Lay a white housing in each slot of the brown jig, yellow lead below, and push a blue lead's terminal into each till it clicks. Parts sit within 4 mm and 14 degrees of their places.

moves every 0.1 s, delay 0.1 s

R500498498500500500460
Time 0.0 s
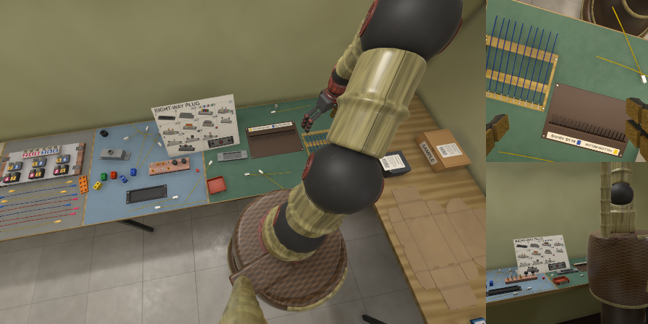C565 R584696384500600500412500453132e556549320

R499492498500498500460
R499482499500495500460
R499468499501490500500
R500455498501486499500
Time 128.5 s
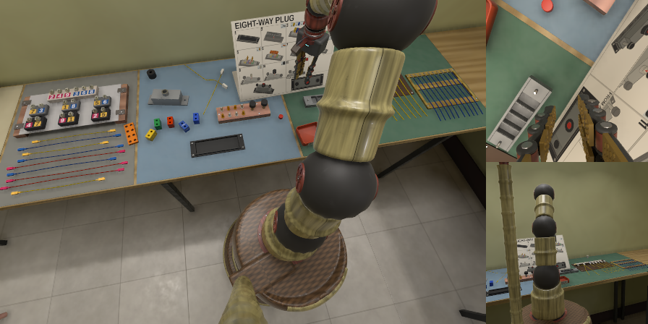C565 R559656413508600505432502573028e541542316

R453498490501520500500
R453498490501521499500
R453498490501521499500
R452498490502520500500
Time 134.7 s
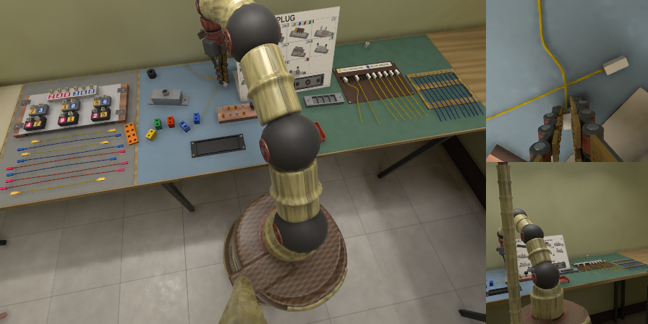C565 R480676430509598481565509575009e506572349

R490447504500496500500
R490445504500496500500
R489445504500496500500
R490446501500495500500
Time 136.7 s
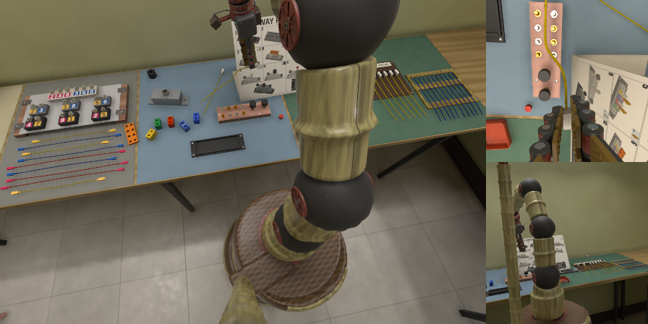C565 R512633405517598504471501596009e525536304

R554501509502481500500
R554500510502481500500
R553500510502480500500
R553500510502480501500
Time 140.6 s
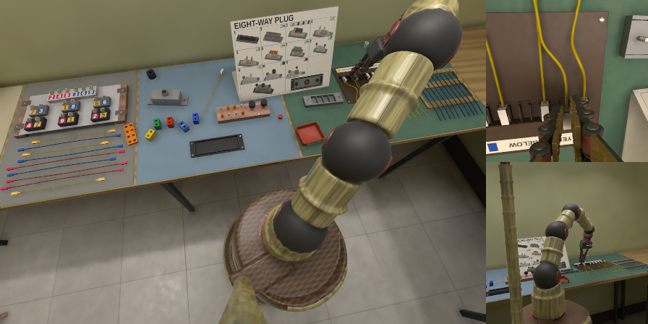C565 R625673431484597520403488481009e580568336

R499508500501499500500
R499509500
R499507499500499500500
R500505500
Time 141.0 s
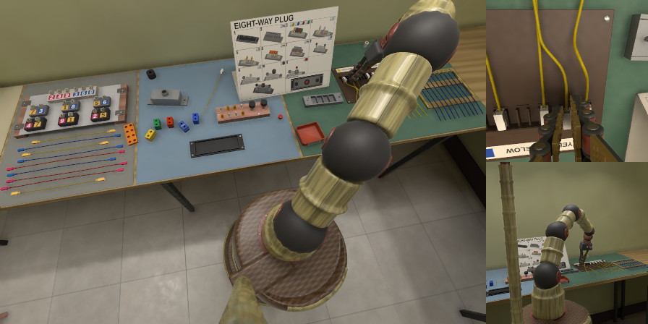C565 R625677431484596521403488480009e581569337

R500505499
R500503499
hold
hold
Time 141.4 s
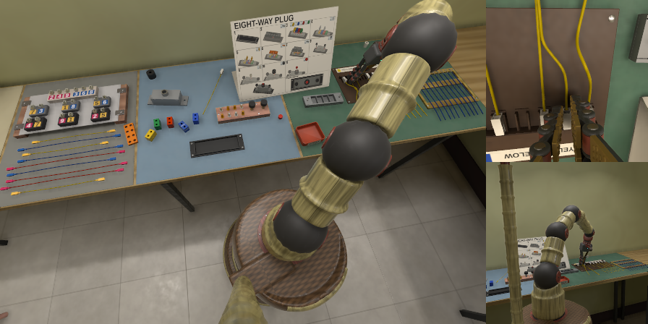C565 R625679432484597520403488479009e581571338

R499499499500500500507
hold
hold
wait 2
R500499499
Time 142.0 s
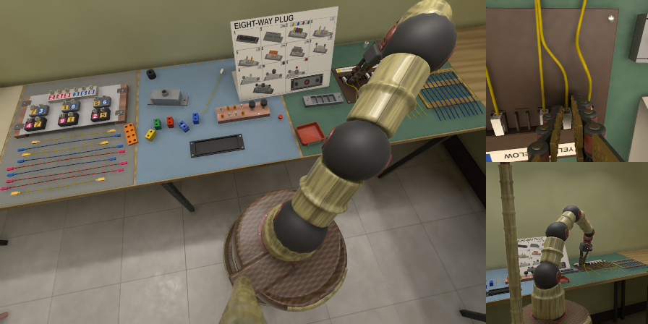C565 R625679432484597520403488479015e581571338

hold
hold
hold
hold
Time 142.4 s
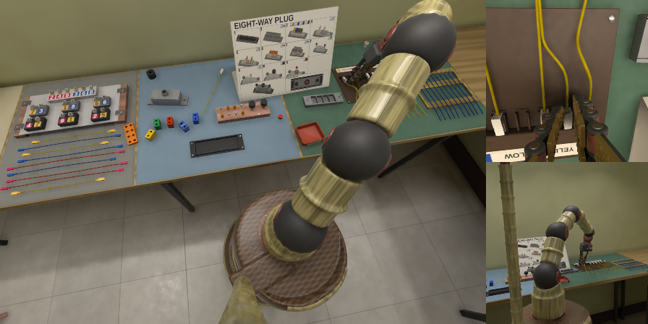C565 R625679432484597520403488479016e581571338

R499493499
R499484499
R499469498500501499512
R497455497500502499500
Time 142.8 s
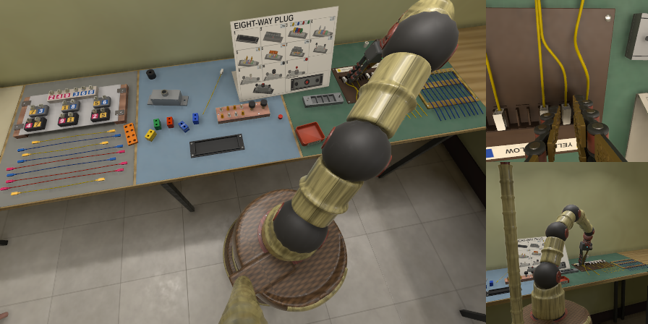C565 R625676432484597520403488480016e581570337

R488451492499503499500
R475457485499503499500
R462471479498504499500
R454485476498504498500
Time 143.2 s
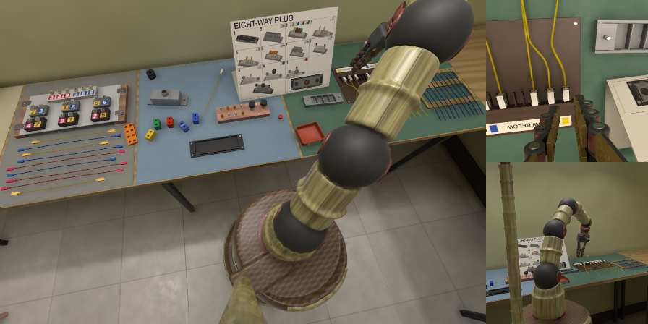C565 R618658428486597520402490484020e574560331

R448496478497504499500
R446499481497504499500
R445499485498504499500
R444498487498504499500
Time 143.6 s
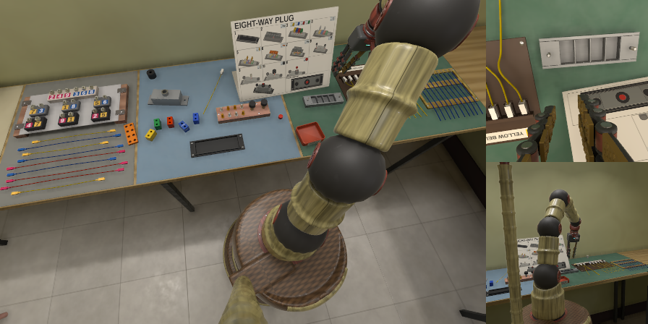C565 R597657420490598518401492490028e562549322

R444498487498504499500
R444498488497504500500
R444498488497504500500
R443499488498504500500
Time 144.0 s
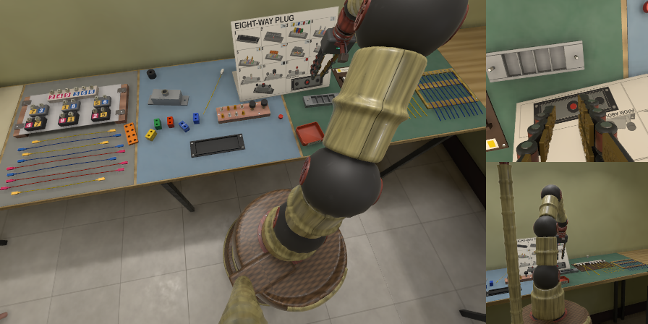C565 R574656416493599515400494497028e551543316

R443498488498503499500
R444498488498503499500
R444498489498504499500
R444498488498504500500
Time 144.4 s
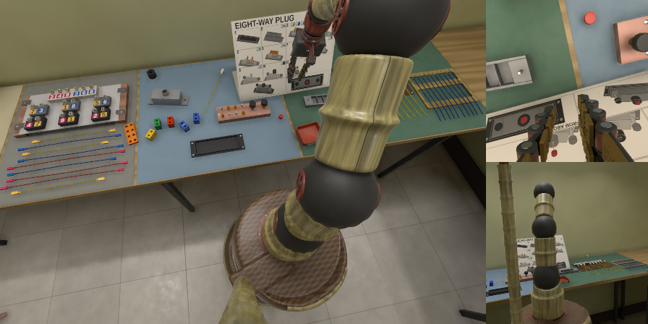C565 R550657412496599513400496502028e541540311

R444498488498504500500
R444498488498504500500
R443498488498504500500
R443499488498504500500
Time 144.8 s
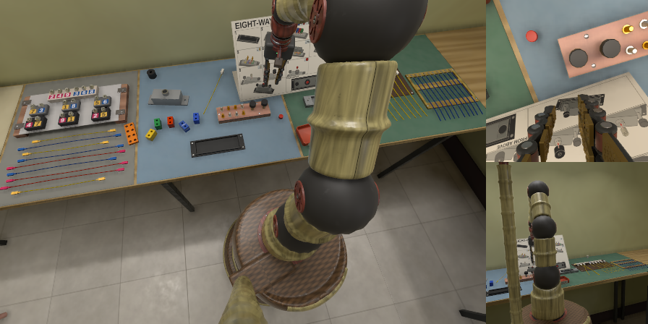C565 R527656408499599510400498509028e533539308

R444499488498504499500
R444499489498504499500
R444498490497503500500
R444498491497504500500
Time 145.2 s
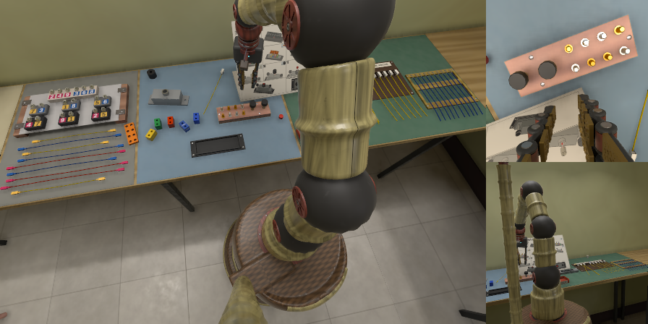C565 R504657404502600508401501514028e526539308

R446498500498504500500
R450499514498505500500
R460499531497505500500
R472499545497504500500
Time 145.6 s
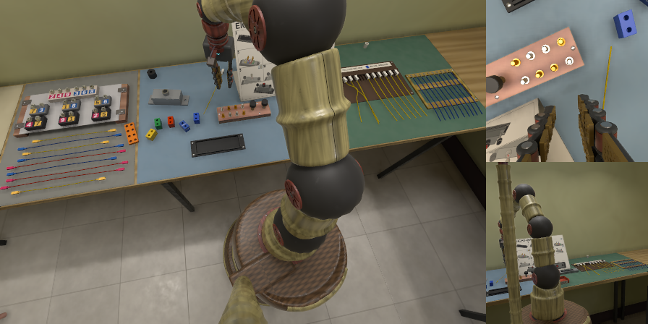C565 R482656407503600504402503521028e517542314

R483499552498504500500
R490499555499504500500
R496499556499503500500
R501501556499502500500
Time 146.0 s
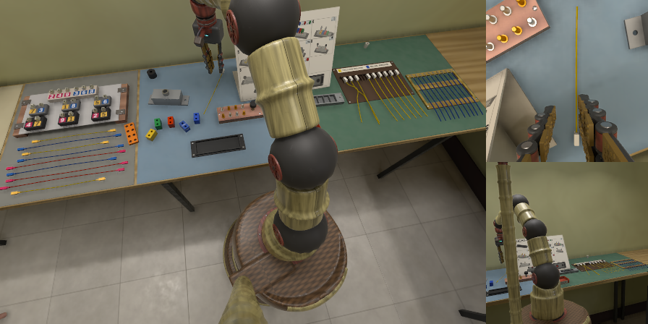C565 R475656428505600500404505526028e509554332

R505510549
R508525536501501500500
R507531521501501500500
R505527508
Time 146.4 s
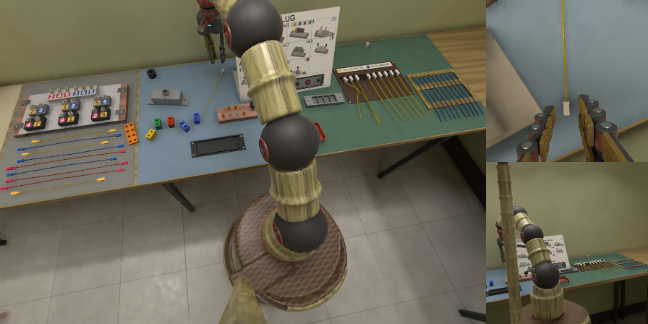C565 R477664445505600498404506528028e506569348

R503516501
R502506499
hold
hold
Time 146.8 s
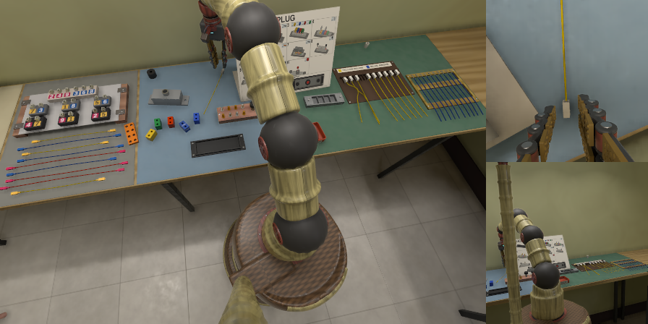C565 R477670447505600498404505529028e506573351

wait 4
R501499499
hold
hold
hold
R501506498500500500490
R502514498500499500500
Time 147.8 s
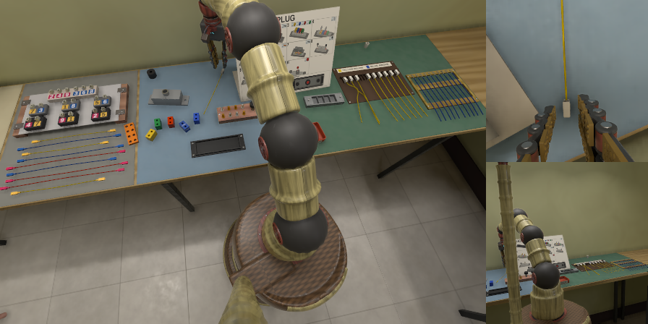C565 R478670447505600499404505529028e506573351

R502518498
R502515498
R501512498
R501509498
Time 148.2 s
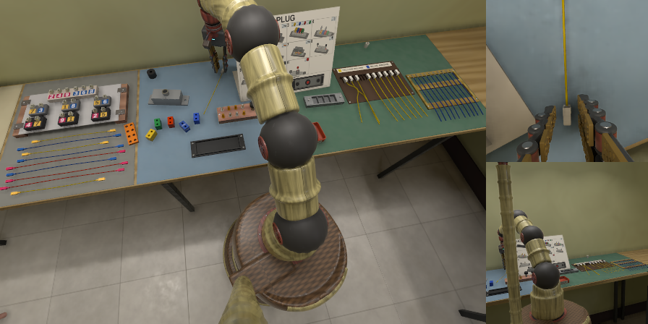C565 R478677447505600499404505528025e506575352

R501505499
hold
hold
R500498499500500500490
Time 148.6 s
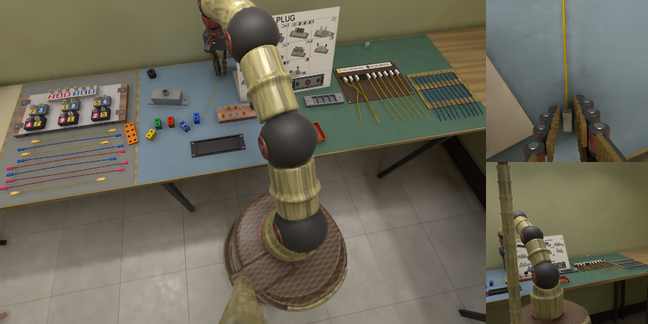C565 R478680447505600499404505528018e506576353

hold
hold
hold
hold
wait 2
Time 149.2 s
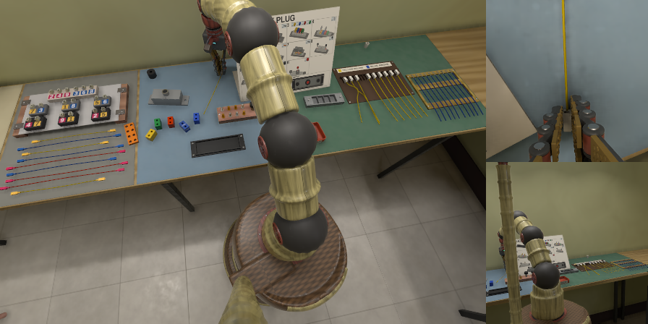C565 R478680447505600499404505528010e506576353

hold
R500489498500499500497
R499478497500498500500
R498464495501496500500
R497455493500495500500
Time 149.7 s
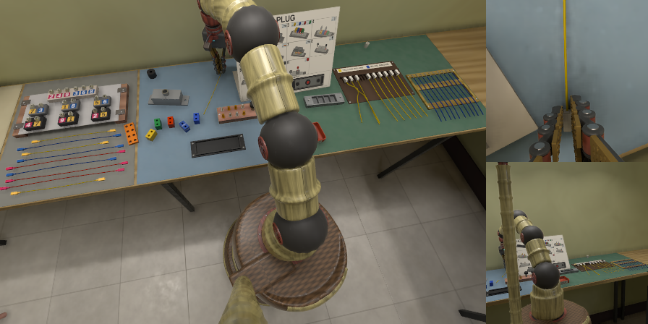C565 R478676446505600499404505526009e506575352

R496448493500494500500
R496446494500494500500
R496445494500494500500
R497445492500493500500
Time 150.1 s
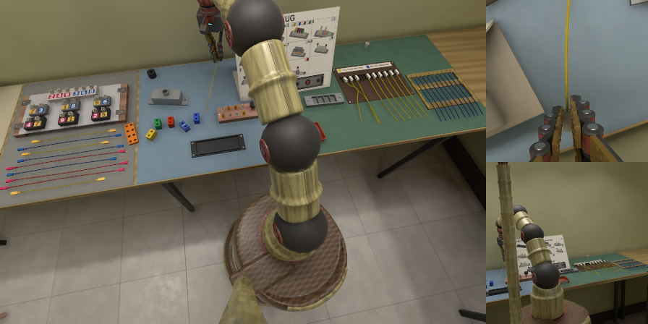C565 R476657444505600500402505519009e507567347

R500448486500490500500
R503454479499487500500
R507468473499484500500
R510483469500482500500
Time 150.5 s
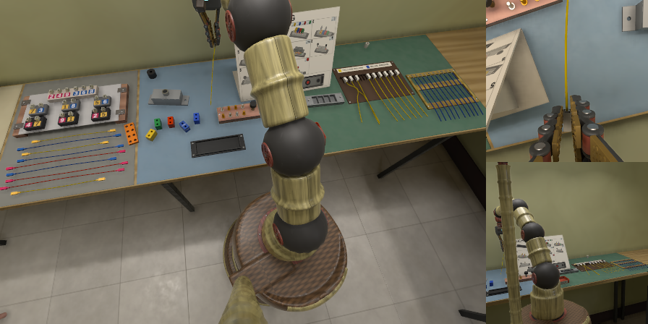C565 R476636439505600501400505505009e508558339

R512494468500482500500
R512496471500484500500
R509497479499488500500
R506498486499492500500
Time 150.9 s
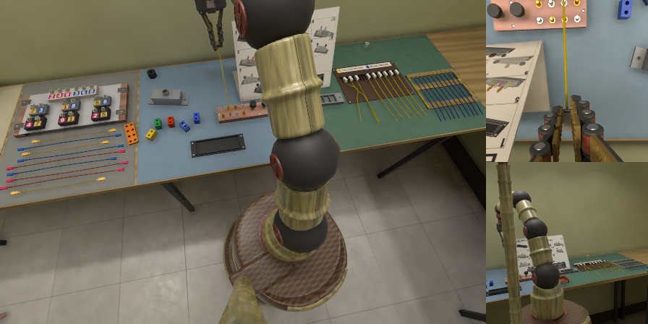C565 R480632427505600502402505480009e513548327

R503498493
R502499497500499500500
R501498499
hold
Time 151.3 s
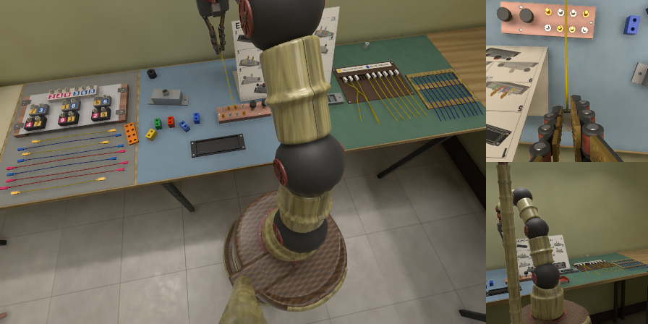C565 R481632423504600502404505473009e514546324

hold
hold
hold
hold
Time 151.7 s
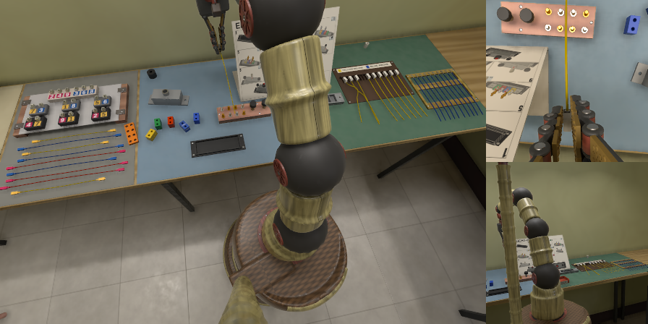C565 R481631423504600502404505473009e514546324

B499499500
B497495500
B494488500
B490481500
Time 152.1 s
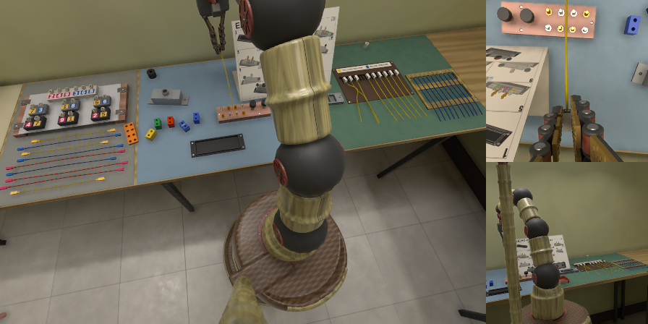C565 R481631423505600502404505473009e515545324

B486475500
B483469500
B481464500
B478459500
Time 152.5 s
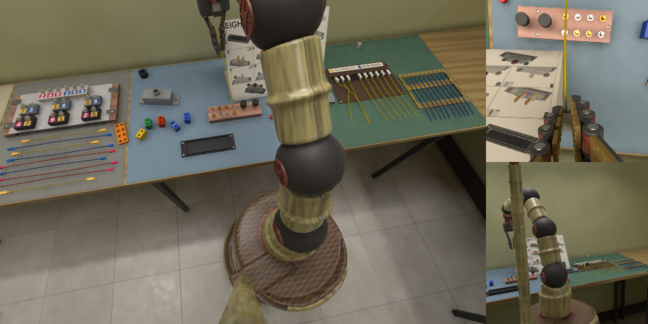C565 R482631423504600502404505473009e515545324

B475454500
B472449500
B470446500
B469443501
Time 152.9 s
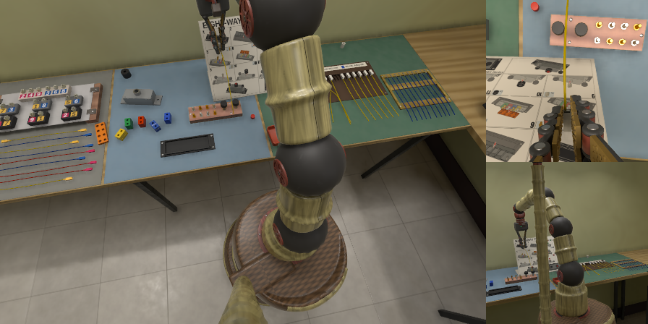C565 R482631423505600502404505473009e515545324

B468440501
B467438500
B466438500
B466437500
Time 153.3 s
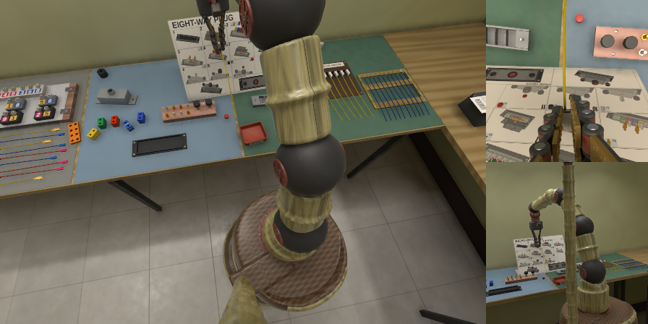C565 R481631423504600502404505473009e514546324

B466437500
B466438500
B467441500
B469443500
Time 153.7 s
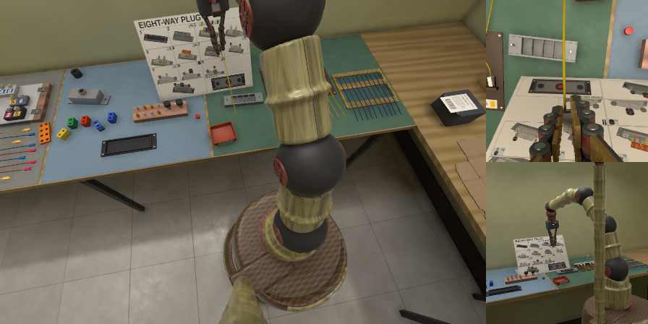C565 R481631423504600502404505473009e514546324

B470446500
B472449500
B475453500
B477457500
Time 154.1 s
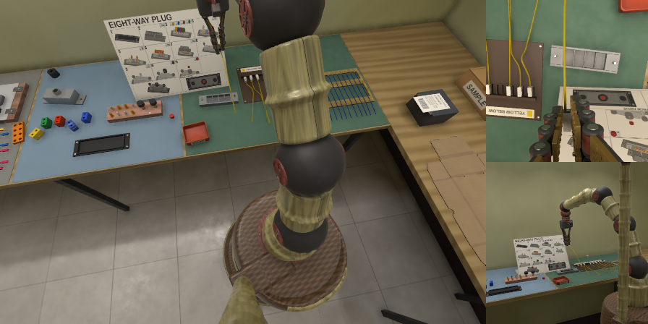C565 R481632423504600502404505473009e513546324

B480463500
B483469500
B486475501
B490480501
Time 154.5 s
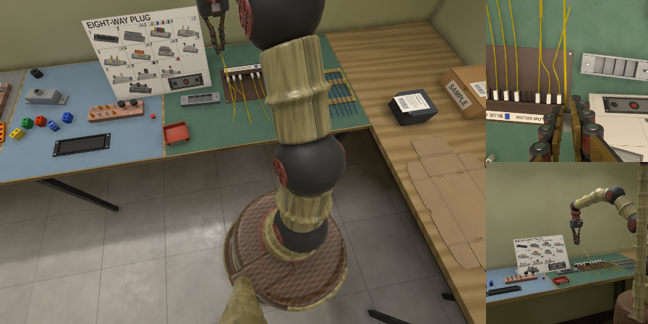C565 R481631423504600502404504473009e513546324

B493487500
B497494500
hold
hold
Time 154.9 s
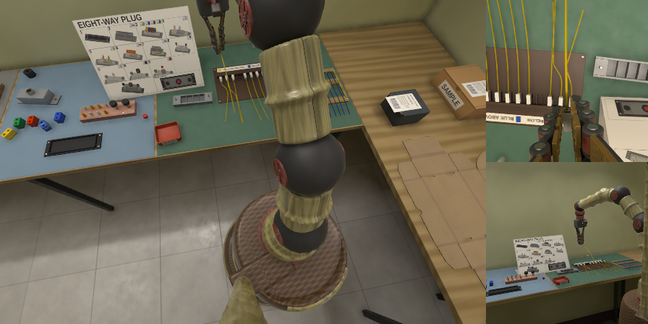C565 R481632423504600502404504473009e513546324

hold
hold
hold
hold
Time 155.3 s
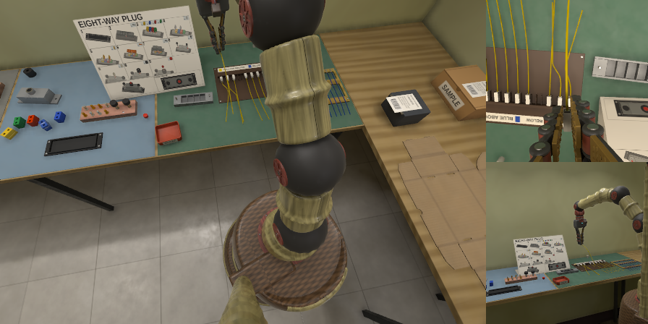C565 R481631423504600502404505473009e514546324

hold
hold
R508501501
R517505503
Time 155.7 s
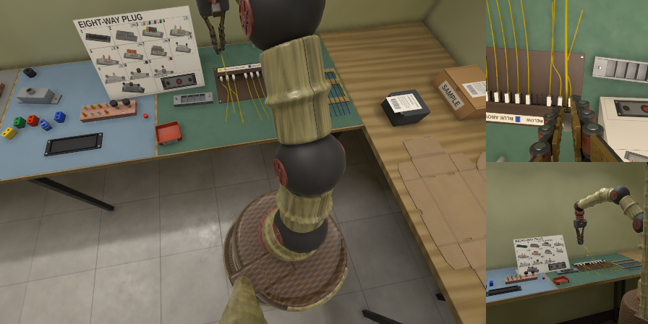C565 R481631423504600502404505473009e514546324

R528509506
R535513508
R538520510
R535527511
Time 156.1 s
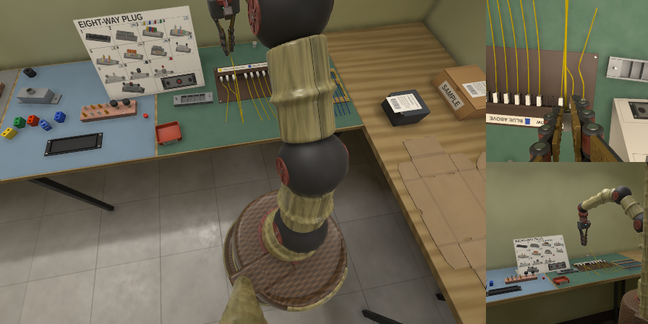C565 R491635426504600502404505473009e518546325

R522536512500501500500
R508542512
R499546512500503499500
R497546511501504499500
